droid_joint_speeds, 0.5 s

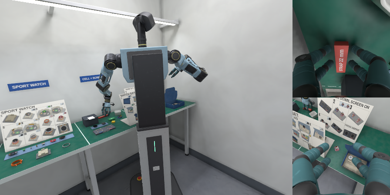R joints -6 53 29 113 94 -89 47, 440 -343 382, 40 59 -70, 83 -56 0, 48, tips 19 -32 131, 19 32 131, -19 33 131, -19 -33 131. L joints 38 28 -43 42 35 -79 43, 480 405 22, -17 24 -96, -81 -59 0, 38, tips 19 27 131, 19 -27 131, -19 -25 131, -19 24 131. Torso joints 862. Base. Camera -971 136 506, 96 -13 -23, -15 -99 -8

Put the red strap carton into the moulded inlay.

[0.00, 0.00, 0.00, 0.00, 0.00, 0.00, 0.00, 0.57, 0.000, 0.000, 0.000, 0.000, 0.000, 0.000, 0.000, 0.000, 0.000, 0.000, 0.000, 0.000, -0.23, 0.20, 0.20, 0.31, 0.24, 0.17, -0.10, 0.67, 0.000, 0.000, 0.000, 0.000, 0.000, 0.000, 0.000, 0.000, 0.000, 0.000, 0.000, 0.000, 0.000, 0.000, 0.000, 0.000]
